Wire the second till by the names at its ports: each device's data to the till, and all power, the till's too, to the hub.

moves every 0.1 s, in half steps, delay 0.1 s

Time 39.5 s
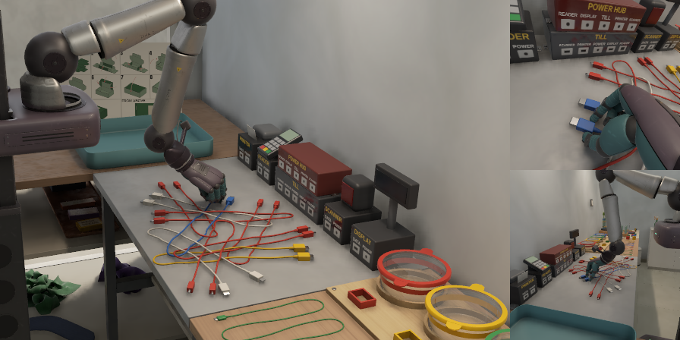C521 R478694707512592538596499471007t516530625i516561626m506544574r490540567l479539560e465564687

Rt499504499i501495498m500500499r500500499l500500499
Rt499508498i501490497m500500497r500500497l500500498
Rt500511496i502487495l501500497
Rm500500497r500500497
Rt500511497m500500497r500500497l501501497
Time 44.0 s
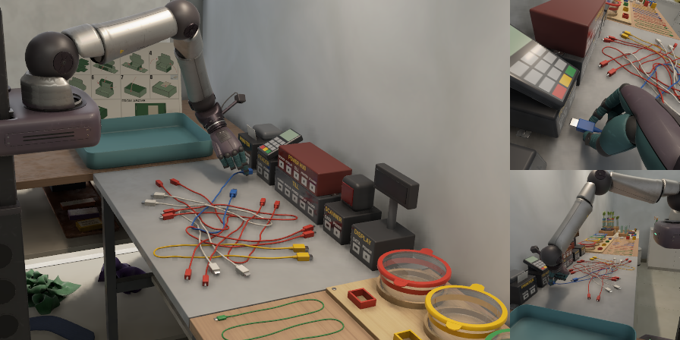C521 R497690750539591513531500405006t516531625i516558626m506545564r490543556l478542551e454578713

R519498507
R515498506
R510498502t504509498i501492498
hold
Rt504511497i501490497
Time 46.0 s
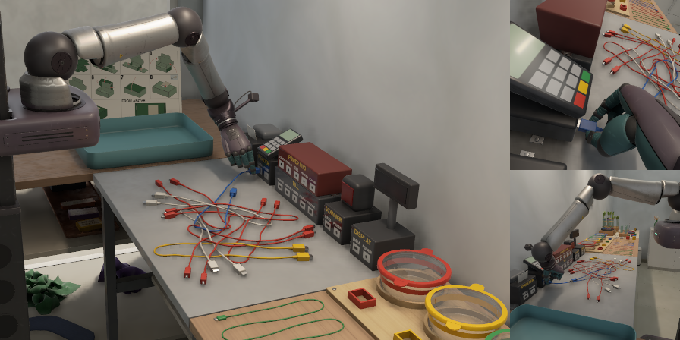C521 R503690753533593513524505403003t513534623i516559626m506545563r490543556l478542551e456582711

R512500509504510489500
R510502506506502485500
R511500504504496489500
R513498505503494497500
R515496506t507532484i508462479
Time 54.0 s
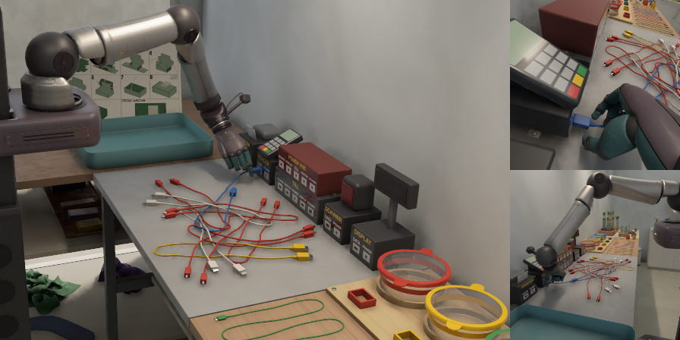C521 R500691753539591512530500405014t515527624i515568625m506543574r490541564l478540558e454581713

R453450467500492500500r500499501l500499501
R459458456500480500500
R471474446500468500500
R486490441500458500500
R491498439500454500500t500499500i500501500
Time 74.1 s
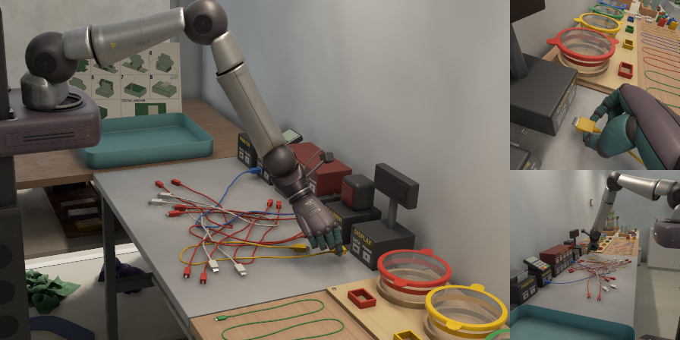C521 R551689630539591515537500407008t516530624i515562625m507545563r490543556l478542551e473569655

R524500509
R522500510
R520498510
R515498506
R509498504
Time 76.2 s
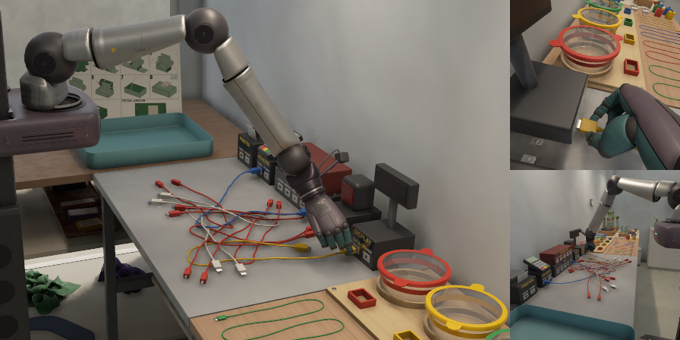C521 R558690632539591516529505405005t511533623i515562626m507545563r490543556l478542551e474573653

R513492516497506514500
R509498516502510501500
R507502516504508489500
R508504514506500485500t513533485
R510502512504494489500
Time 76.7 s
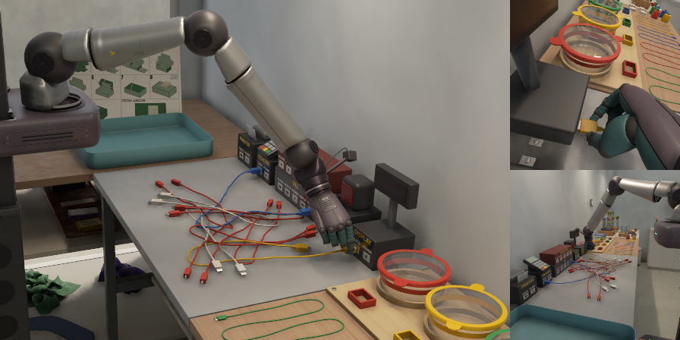C521 R558689632534593514526505404005t510533623i515562626m507545563r490543556l478542551e474574650

R512498513501492496500
R514496514502494501500
R514496514t514533484
Rt508533485i507464481
R514498514501498498500
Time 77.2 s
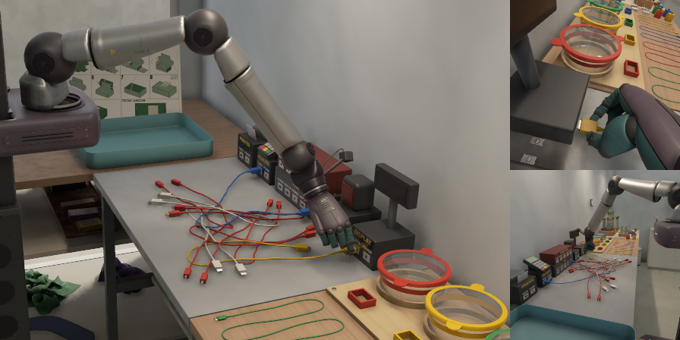C521 R558690632536592515528505404005t511533623i515562626m507545563r490543556l478542551e474574651

hold
hold
R509498516
R507498516t512529487i507466483
R503498508t511525490i505470486l500500499
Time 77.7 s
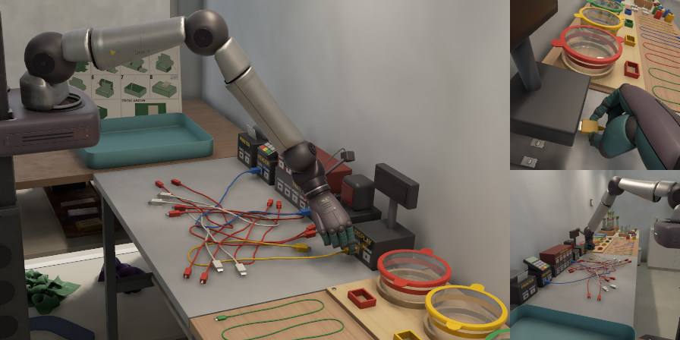C521 R559689632536592515528505404004t507534622i516562626m507545563r490543556l478542551e474574651

R499498502t509519494i504477491
R500498500t503508498i501491497l501500500
R502498501t499500500i500501500l500500501
Rt499498500i500503500
Rt500495500i500504500
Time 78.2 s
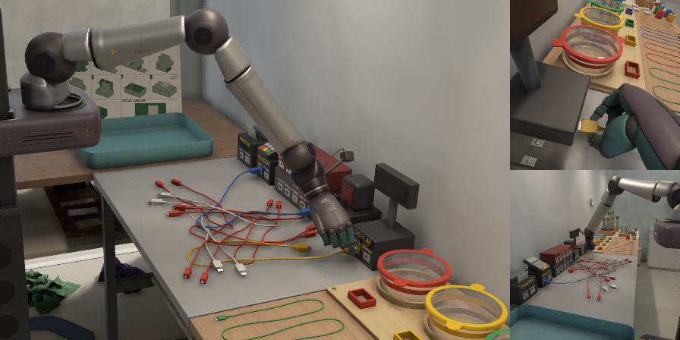C521 R559689632536592516529505404006t507533623i515564626m507545563r490543556l478542551e474573651

Rt505493500i500505499m500501503r500499502l500500502
Rt507493501m500500506r500498506l501498505
Rt506496501i500502500r500498505l501499503
Rt504499501m500500506r500497505l501498505
R494500498i500499500m500499505r500498504l501499504
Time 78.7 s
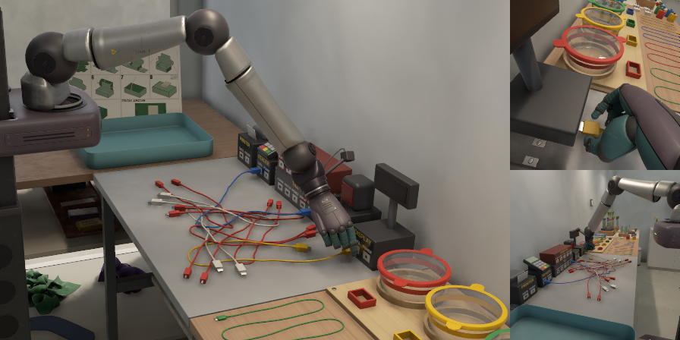C521 R559689632536592516529505405017t513525624i515569625m507545568r490541560l478540555e474573651

R491500496499498497500
R483504494496494494500m499499503r500500502l500500502
R476506491494488493500t501503500i500497500r500501502
R472506489494488493500i500497499
R474504490496490494500i499498500m500500501e501502548
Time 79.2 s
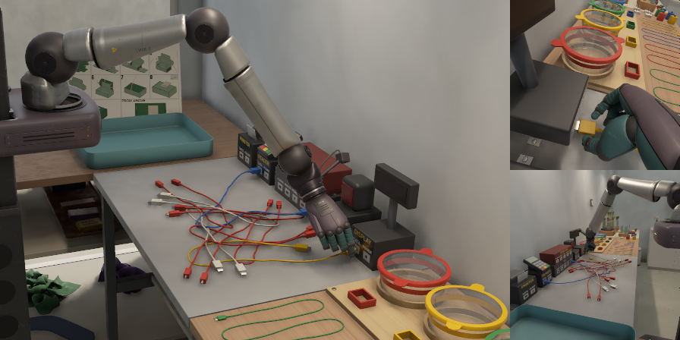C521 R557690631538591515532503405015t515526624i515568625m506543574r490540565l479539559e474573654

R481502493t500504499i500496499m501500500
R488502498499496497500t500501500i500499500
Rt500504499i500496499
Rt500501501i500499501m499500500
R498498499t500502501i500498501
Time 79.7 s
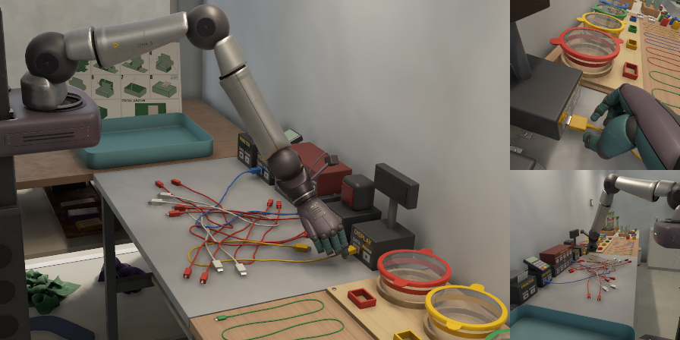C521 R554691630539591516537500407009t515530624i515564625m507543574r490540566l478539559e474572660

Rt500502501i500498501
Rt500504500i500495500
Rt500505500i501494500
Rt500505500i501494500
Rt500505500i501494500
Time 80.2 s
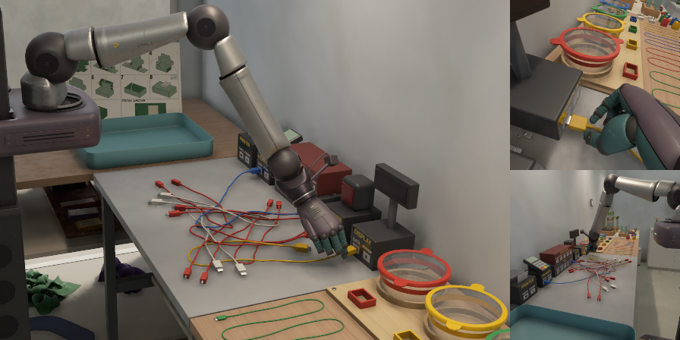C521 R554691630539591516537500407003t515534625i516560626m506543574r490540566l478539559e474572660

Rt500505500i500494500
Rt500506500
Rt500504499i500495499
Rt501512496i502488496m500500499r500500499l501500499
Rt502517494i503482493m501500497r500500497l501500497
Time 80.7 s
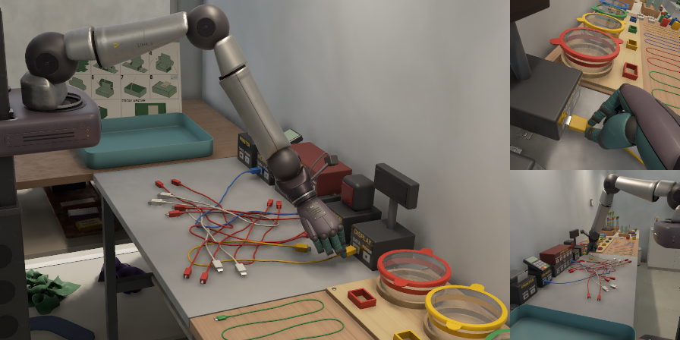C521 R554691629540591516537500407000t514538625i516555627m506543574r490540566l478539559e474572660

Rt502519493i503480492
Rt502514496i503486495m500500497r500500497
Rt501510497i501490497m500500497r500500497l500500498
Rm500500497l500500498
Rm500500497r500500497l500500498
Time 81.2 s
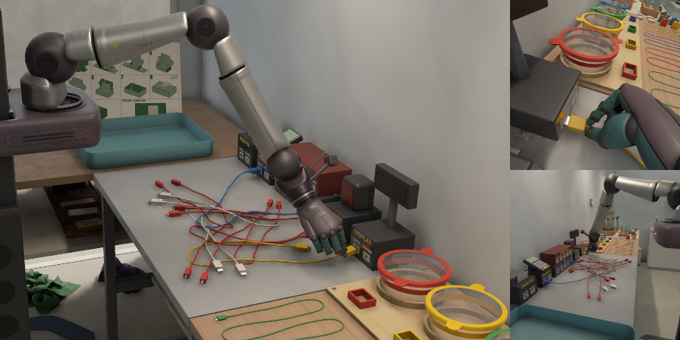C521 R554691629539591516537500407000t515539625i519554626m506543570r490540562l479539556e474572660

Rm500500497r500501498l500501498
Rt502510497
Rm500501499
Rm500501501r499501500
Rt502508497i501491497r499501501l500500501
Rt502500499i500500499m500500504r500500502l500500502
Rt501490500i499511500m500500506r500498503l500499504
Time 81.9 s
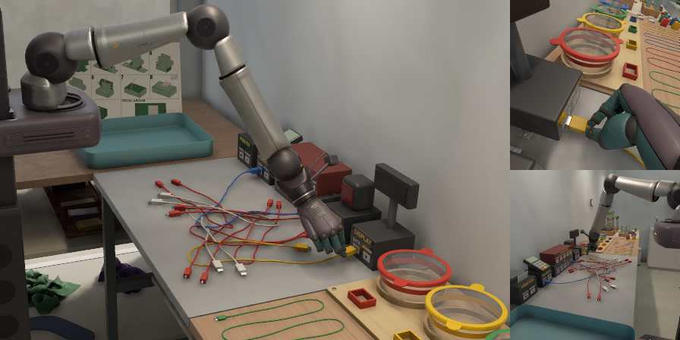C521 R554691629540591516537500407000t514538625i516553626m506544567r490541560l478540554e474572660

Rt501487500i498519501m500500506r500498504l500500503
Rt501486499i498520499m500500505l500500503
Ri499509498m500500502r500500502
Rt500497500i500501499m500499501r500500502
hold
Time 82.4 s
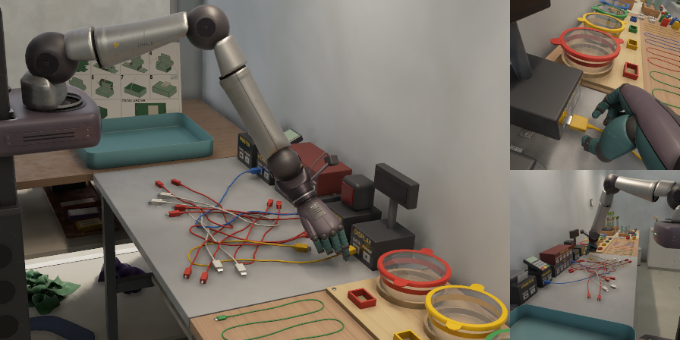C521 R554691630539591516537500407019t515524624i515571625m506544574r490539564l478540558e474572660

Rt500502500r500501501l501499501
Ri500499500r500501501
Rt500501500
hold
R498498499
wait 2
R498500499500498500500
R498500499500494500500
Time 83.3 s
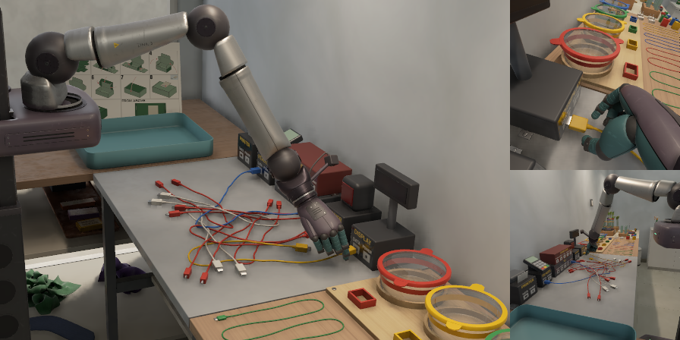C521 R554691629539591516537500407017t515525624i515569625m506543574r490540566l479539559e474572660

R498500499500490500500
R498500499500488500500
R499500497500488500500
R497502497500490500500i500499500
R496502499500490500500t500505499i500494499m500500499
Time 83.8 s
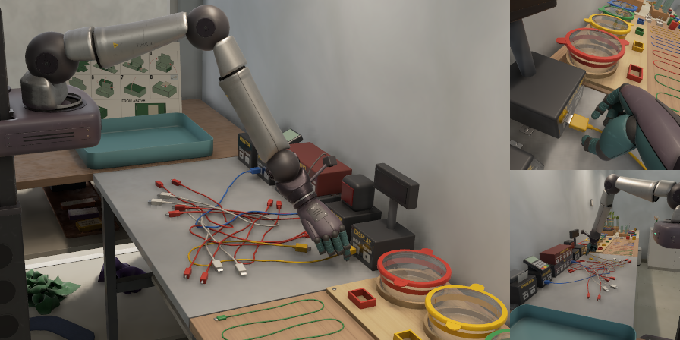C521 R554691629538591518543500410017t515525624i515569625m506543574r490540566l479539559e474572659

R498500499500490500500t500503500i500496500m500501500
Rt501506499i501494499m500500499r500500499
R498498499t500499500i500501500m500500501r500500501
Rt500499500i500501500r500500501
Rt500502501i500498501
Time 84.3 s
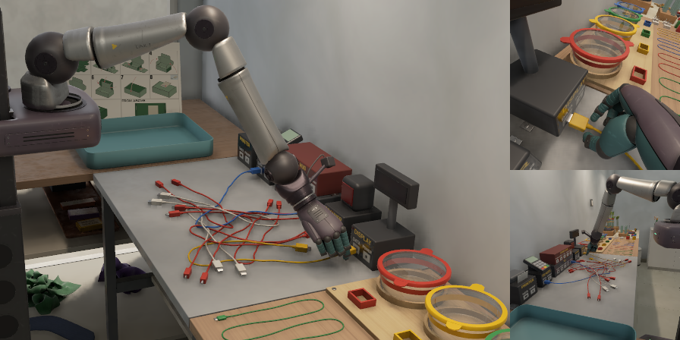C521 R554692629537591520548500412010t515529624i516565625m507543574r490540566l479539559e474572655

Rt500503500
Rt500504500i500495500
Rt499505500i500494500r500500499
Ri500494500
Rt500504500i501494500
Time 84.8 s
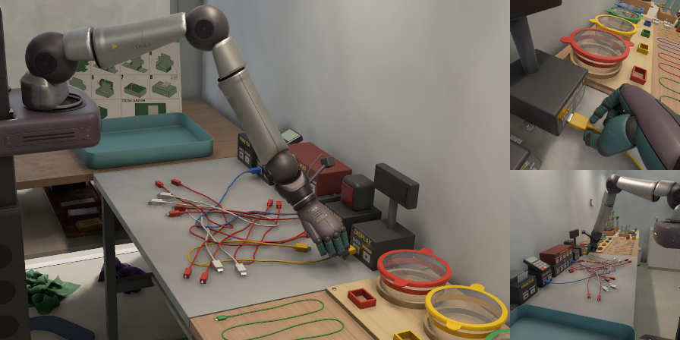C521 R554692629537591520548500412004t515533624i516560626m507543575r490540566l479539559e474572655

Rt500505500i501493500
Rt500505500i501494500
Rt500503500
Rt500507498i501491497m500500499
Rt501513496i502485495m500500497r500500497l500500498
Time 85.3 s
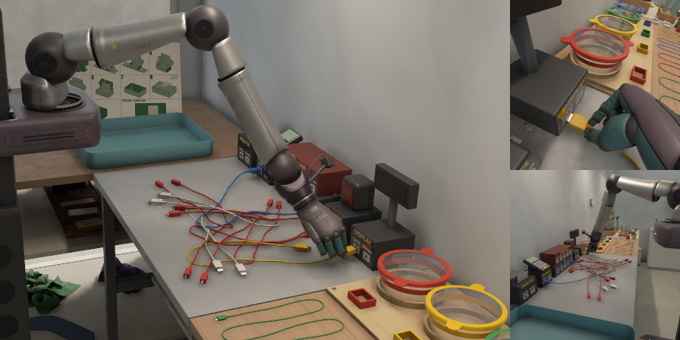C521 R554692629537591520548500412000t515536625i516555626m507543575r490540566l479539559e474572655

Rt502518494i503481493
Rm500500497r500500497l501500497
Rt501512496i501487495m500500497r500500497
Rt500514495i498485494m500500497r500500497l501501498
Rt500516494i499484493m500500497r500500497l500500498
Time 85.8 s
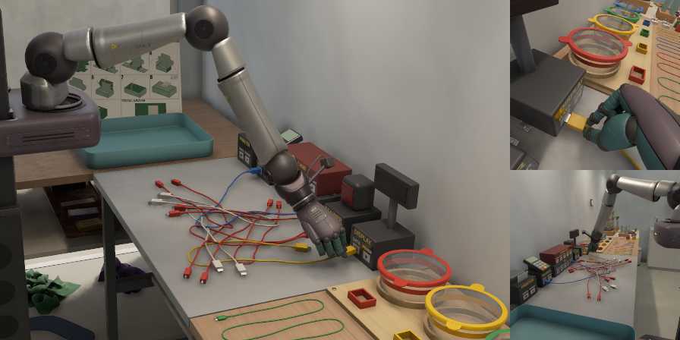C521 R554692629537591520548500412000t516536625i518552626m507543570r490540562l479539556e474572655

Rt501517495m500500497r500500497l500500498
Rt501515495i502487495m500500497l500500498
Rt500518495i499486494m500500497r500501497l500501498
R502496507500504500500t501525491i500479490m500500497l500501498
R501494509499514502500t502531487i503471485m500501498e501506543
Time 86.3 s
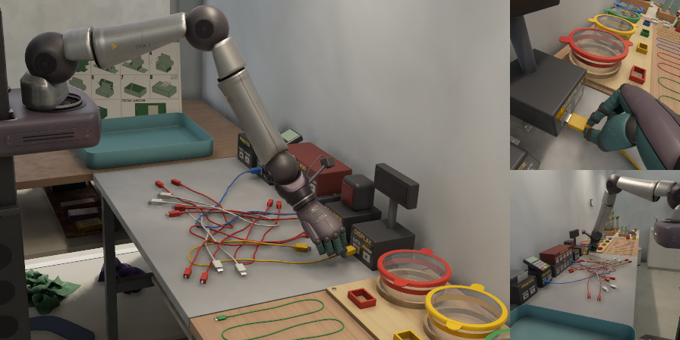C521 R554692629537591520548500412000t516537625i519553626m507543565r491540558l479540553e474572655

R501490515497522503500t503532486i504468483m500501498r499501499l500501499e500506549
R501488520498528506500l500501499e500500523
R501488520497530507500t505531486m500501499r499502499e499496491
R503490520500528506500e500498477
R508494523500524500500e502508488
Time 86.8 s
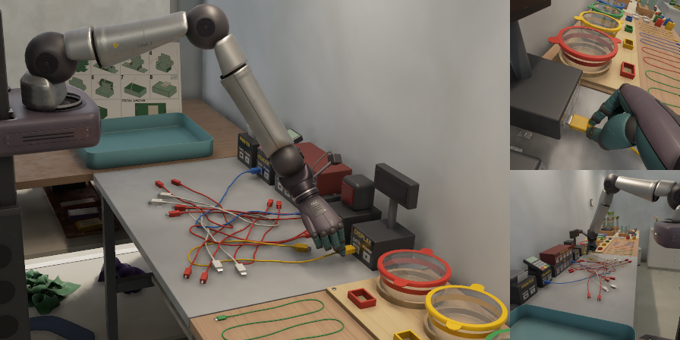C521 R554690630537592512532500405000t513539625i516554626m507545563r490542556l478541551e474572661

R512498520503514493500
R514502514504502484500
R515500510505492487500
R517494506501486496500
R520490510499488508500
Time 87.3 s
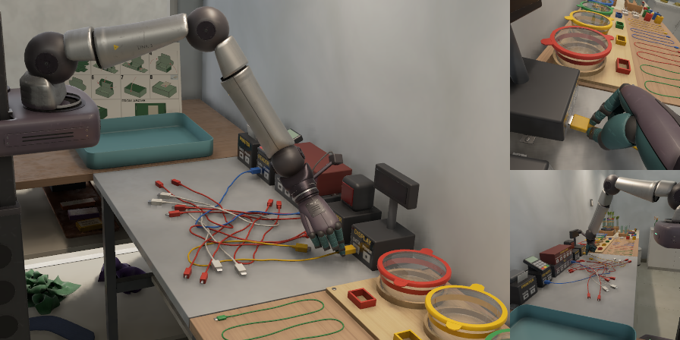C521 R554691631541590510525500403000t512540624i516554626m507545563r490542556l478542551e474574661

R520486514497496514500
R519488518498504512500
R514492520502510501500
R512498520504506489500
R513502516505498481500
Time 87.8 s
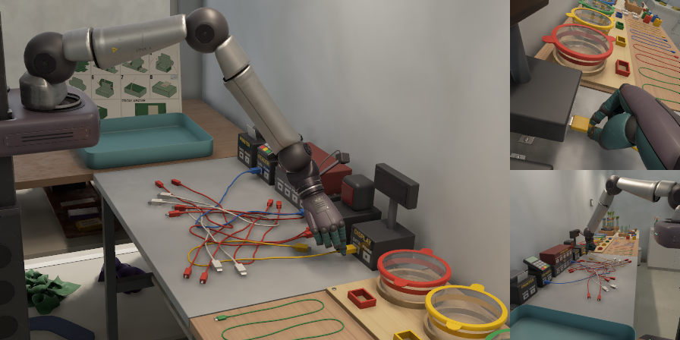C521 R555690631535593508523500403000t511540624i516555626m507545563r490542556l478542551e474574657

R512500513504490484500
R515496512501488496500
R517492513500492504500
R516492515500496504500
R515492517502500501500
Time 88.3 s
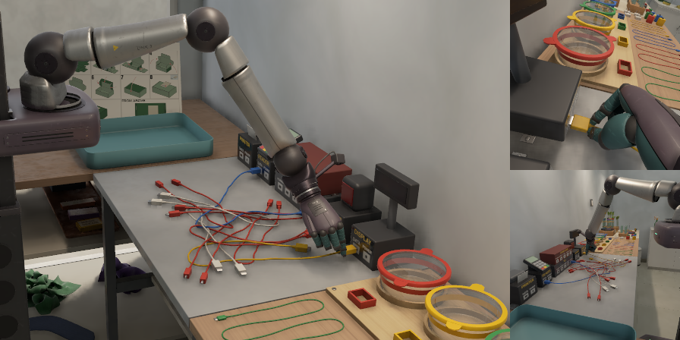C521 R555691631538592510526499404000t511540624i516555626m507545563r490542556l478542551e474574660

hold
hold
hold
R514492514500494500500
R514492514501492503500
R515492517502498501500
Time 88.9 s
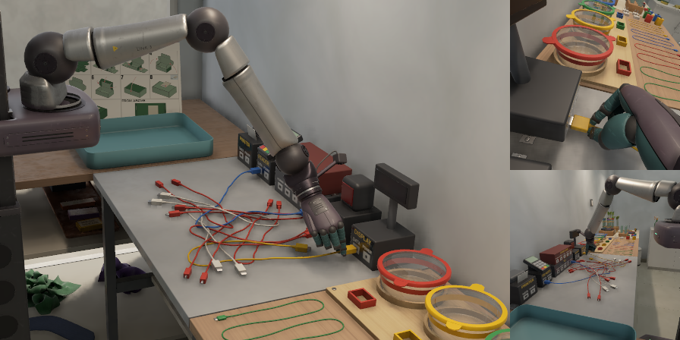C521 R555691631537592509525499403000t511540624i516555626m507545563r490542556l478542551e474574658

R514496518502502494500
R512500513503500486500e500508534
R511502511505492482500e500510545
R513498511503486493500e500504523
R513494511500486504500
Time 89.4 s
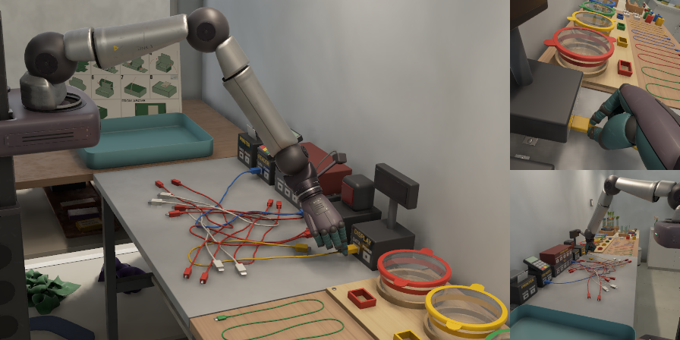C521 R556691631540591510526499403000t511541624i516555626m507545563r490542556l478542551e474574661

R515492512498492512500
R514490514498500512500
R511492517500506504500
R509496516504506495500
R509498514504500491500
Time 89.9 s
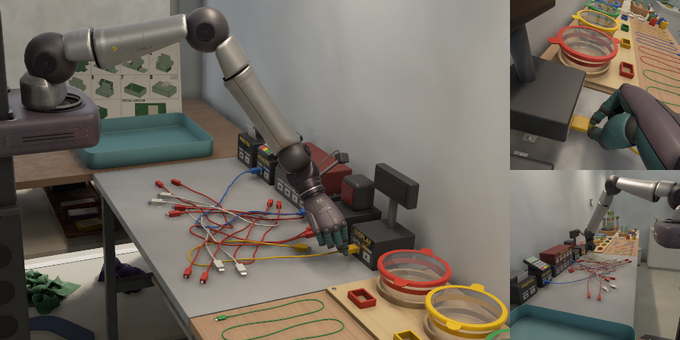C521 R556690631535593509528499404000t511541624i516555627m507545563r490542556l478542551e474574658

R509498514503496493500
hold
hold
hold
hold
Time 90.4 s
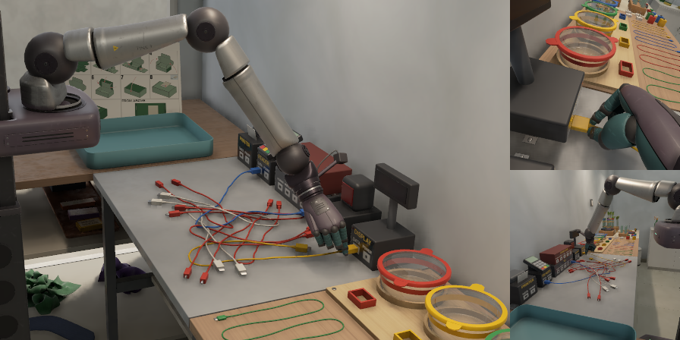C521 R556690631538592510527499404000t511541624i516555627m507545563r490542556l478542551e474574660

R504498506t509539477i510455471
R500498500t511544472i512451465
R500498500t508532482i508463478m500499503r500500502l500500501
Rt505506496i502491495m500498507r500498506l500499503
Rt503486500i499512499m500499507r500498508l501497506
Rt503483501i499514499m500500506l501498507
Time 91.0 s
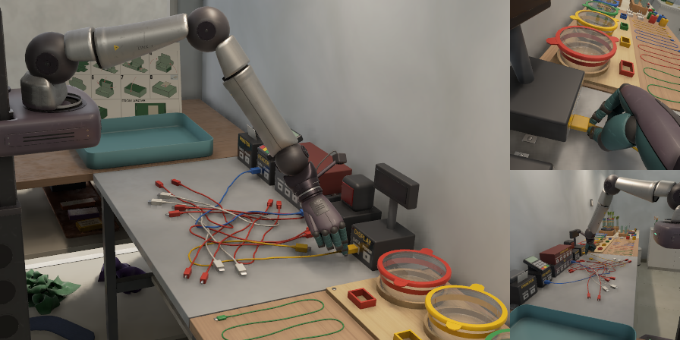C521 R555691631538592511528500404000t512540623i516556626m507543567r490541560l478541553e474573660

Rt503482502i499515499m500501504r500500504
Rt503485501i499510499l500500502
Rt501497500i500502500m500500502r500500502l500500501
R495496496t500502500i500498501
R490486494m500500501
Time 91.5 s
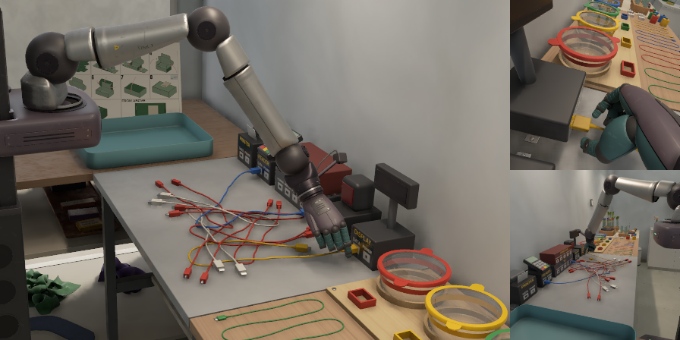C521 R556690632538592511528500404021t516522624i515571625m507544573r490540566l478539559e474573660

R481474493m500500501
R468460488
R451454488500502500500e482444525
R431460501500514500500
R415474521501526498500
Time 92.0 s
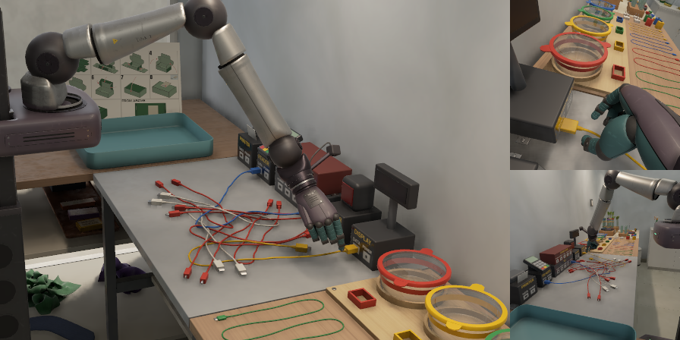C521 R550684629538592511528500404017t516525624i515569626m507544574r490540566l478539559e472567661

R406490539499536497500
R404498549499540497500i500501500
R409504553501540498500
R417504549501538498500
R434504539501532498500
